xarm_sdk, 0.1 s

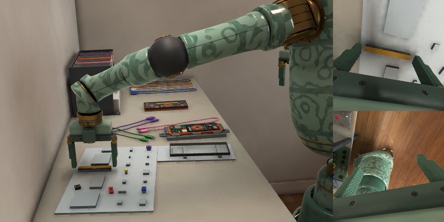R 379 -254 890, -1 0 -100, 0 -100 0, 110. L 450 597 793, 1 0 -100, -65 -76 0, 104. Base. Camera -504 1121 1285, 73 -61 -31, -65 -76 -3
right.set_servo_cartesian([379.4, -254.3, 889.8, 179.9, 0.7, 0.0])
right.set_gripper_position(850)
left.set_servo_cartesian([450.3, 597.3, 792.7, -179.8, -0.3, -40.6])
left.set_gripper_position(804)
base.move(0.0, 0.0, 0.0)

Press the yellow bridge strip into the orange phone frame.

right.set_servo_cartesian([379.2, -254.6, 889.9, 179.9, 0.7, 0.0])
left.set_servo_cartesian([450.6, 597.3, 788.2, -179.7, -0.3, -40.5])
